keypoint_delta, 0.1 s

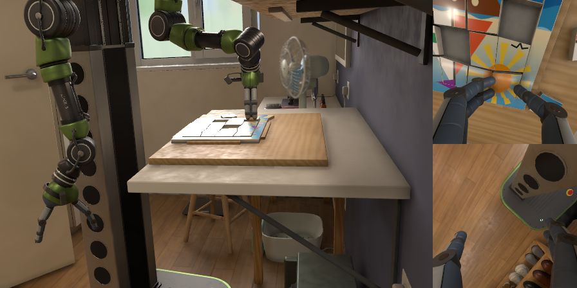R -441 497 1069, -4 99 12, 88 -3 47, 126, tips 0 -75 146, 12 74 147, -12 74 147. L 102 251 1362, -1 100 -7, 10 7 99, 30, tips 0 23 145, 12 -24 147, -12 -24 147. Base. Camera 1166, -1 25 97, 100 5 0

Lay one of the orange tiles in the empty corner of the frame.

R500500500500500500500500500i500500500m500500500 L500504500498498485501500515t500484494i500512496m500512496 B500500500
